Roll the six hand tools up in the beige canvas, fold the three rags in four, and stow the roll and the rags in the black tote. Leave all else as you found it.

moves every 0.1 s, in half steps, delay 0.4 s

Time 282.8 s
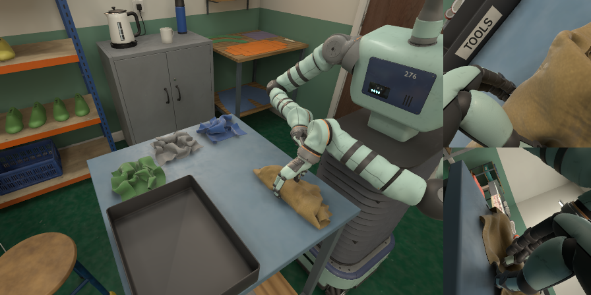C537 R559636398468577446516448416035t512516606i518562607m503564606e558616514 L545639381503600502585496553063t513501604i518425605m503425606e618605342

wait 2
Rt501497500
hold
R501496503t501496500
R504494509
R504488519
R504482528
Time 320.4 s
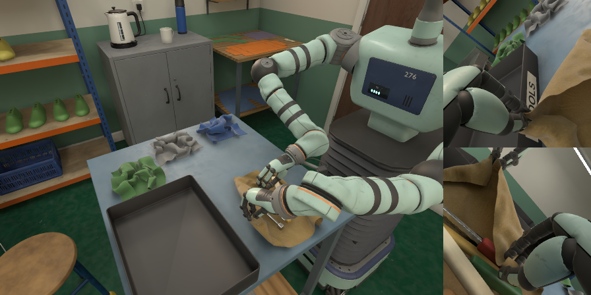C537 R528633377455587478423450461007t513529605i518548605m503548605e533573455 L514618340486598510583517446000t511466605i518461605m504460606e608590341

Rt500508499
Rt500509497i499494498
Rt501517494i498490496m501494497
Rt503524490i497485493m502491495
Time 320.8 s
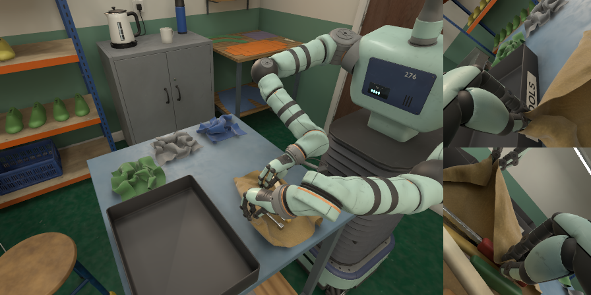C537 R528633377455587478423450461000t513533605i518543606m503542606e533573455 L514618340486598510583517446000t511466605i518461605m504460606e608590341

Rt503525489i497484492m502490494
hold
R501490503501496498500
R498480503502494497500
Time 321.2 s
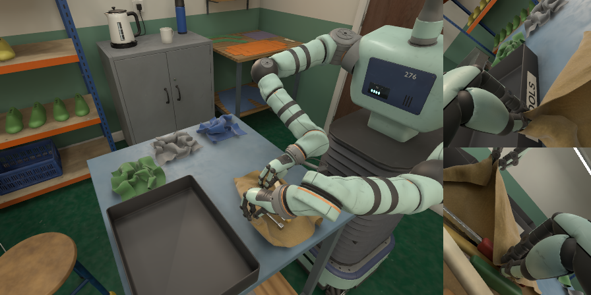C537 R528633377455587478423450461000t512533606i519541605m503541607e533573455 L514618340486598510583517446000t511466605i518461605m504460606e608590341

R491470506503492495500
R487464506505488492500m503491495e488448519
R480464506506486490500
R474466505507486488500
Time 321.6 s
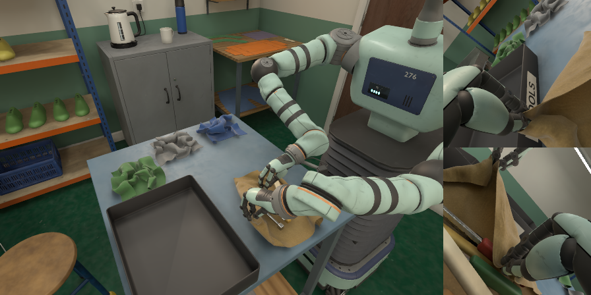C537 R528633377456587478423451460000t512535605i518540605m502540606e533572455 L514618340486598510583517446000t511466605i518461605m504460606e608590341

R467468503507488488500
R466470502509490489500
R464474501509490489500
R463478498507488488500
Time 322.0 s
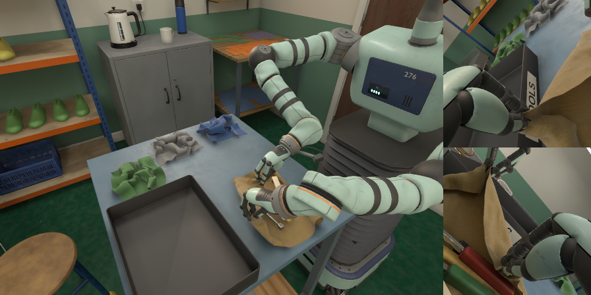C537 R524626379465591478424458450000t512536605i518540605m501541606e530560462 L514618341486598510583517446000t511466605i518461605m504460606e608590341

R463482498507490488500
R462486497508490491500e502478504
R460494496508490491500e503484495
R461498495508492491500
